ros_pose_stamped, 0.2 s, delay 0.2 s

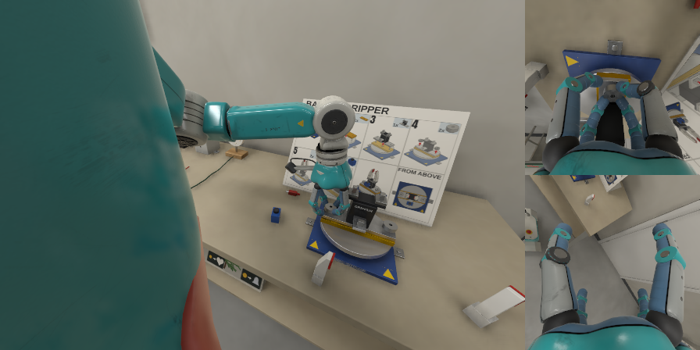R 329 -370 432, 57 50 -66, 73 -67 13, 126, tips 0 -73 123, 72 0 123, 0 72 123, -72 0 123. L 422 265 75, 12 -14 -98, 13 98 -13, 18, tips 0 16 123, 27 0 123, 0 -16 122, -16 0 122. Base. Head 60 33. Camera 121 77 370, 42 72 -54, 86 -51 0
right_pose: {position: {x: 0.3294, y: -0.3698, z: 0.4315}, orientation: {x: -0.821, y: -0.393, z: -0.398, w: 0.111}}
right_gripper: {position: 0.1261}
right_thumb: {thumb_x: 0.0000, thumb_y: -0.0726, thumb_z: 0.1232}
right_index: {index_x: 0.0724, index_y: 0.0000, index_z: 0.1233}
right_middle: {middle_x: 0.0000, middle_y: 0.0724, middle_z: 0.1233}
right_ring: {ring_x: -0.0724, ring_y: 0.0000, ring_z: 0.1233}
left_pose: {position: {x: 0.4223, y: 0.2649, z: 0.0745}, orientation: {x: 0.059, y: 0.994, z: -0.068, w: 0.066}}
left_gripper: {position: 0.0182}
left_thumb: {thumb_x: 0.0000, thumb_y: 0.0160, thumb_z: 0.1225}
left_index: {index_x: 0.0269, index_y: 0.0000, index_z: 0.1230}
left_middle: {middle_x: 0.0000, middle_y: -0.0156, middle_z: 0.1224}
left_ring: {ring_x: -0.0162, ring_y: 0.0000, ring_z: 0.1222}
base: {forward: 0.0000, left: 0.0000, turn_left: 0.000}
head: {pan: 1.041, tilt: 0.574}

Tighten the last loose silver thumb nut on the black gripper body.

right_ring: {ring_x: -0.0723, ring_y: 0.0000, ring_z: 0.1233}
left_pose: {position: {x: 0.4225, y: 0.2649, z: 0.0752}, orientation: {x: 0.205, y: 0.974, z: -0.083, w: 0.048}}
left_gripper: {position: 0.0034}
left_thumb: {thumb_x: 0.0000, thumb_y: -0.0149, thumb_z: 0.0998}
left_index: {index_x: -0.0119, index_y: 0.0000, index_z: 0.0988}
left_middle: {middle_x: 0.0010, middle_y: 0.0246, middle_z: 0.0849}
left_ring: {ring_x: 0.0226, ring_y: 0.0000, ring_z: 0.0874}
head: {pan: 1.038, tilt: 0.574}
